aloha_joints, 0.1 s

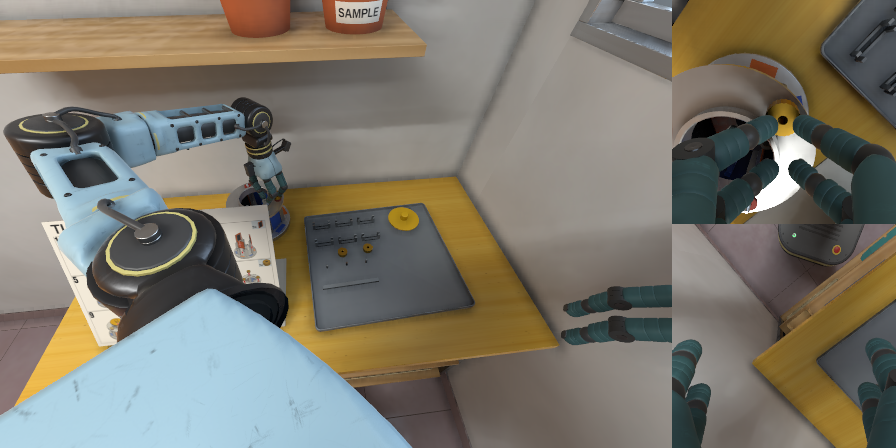R joints -46 147 64 110 -56 80 138, 402 -98 1162, 0 0 -100, -29 96 0, 112, tips 19 -66 131, 19 66 131, -19 66 131, -19 -66 131. L joints 86 105 -100 96 -90 76 -90, 314 583 959, 0 0 -100, 16 -99 0, 9, tips 19 14 131, 19 -12 130, -19 -12 130, -19 11 130. Torso joints 770. Base. Head 49 50. Camera 102 60 1466, 42 49 -77, 76 -65 0
[1.501, 1.832, -1.752, 1.675, -1.577, 1.322, -1.564, 0.08, 0.019, 0.014, 0.131, 0.019, -0.012, 0.130, -0.019, -0.012, 0.130, -0.019, 0.011, 0.130, -0.801, 2.561, 1.123, 1.923, -0.970, 1.400, 2.415, 1.00, 0.019, -0.066, 0.131, 0.019, 0.066, 0.131, -0.019, 0.066, 0.131, -0.019, -0.066, 0.131, 0.770, 0.000, 0.000, 0.000, 0.863, 0.871]

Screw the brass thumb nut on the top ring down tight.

[1.536, 1.819, -1.785, 1.701, -1.592, 1.324, -0.789, 0.11, 0.019, 0.015, 0.132, 0.019, -0.014, 0.131, -0.019, -0.015, 0.131, -0.019, 0.014, 0.131, -0.804, 2.560, 1.120, 1.928, -0.974, 1.395, 2.417, 1.00, 0.019, -0.066, 0.131, 0.019, 0.066, 0.131, -0.019, 0.066, 0.131, -0.019, -0.066, 0.131, 0.771, 0.000, 0.000, 0.000, 0.860, 0.870]
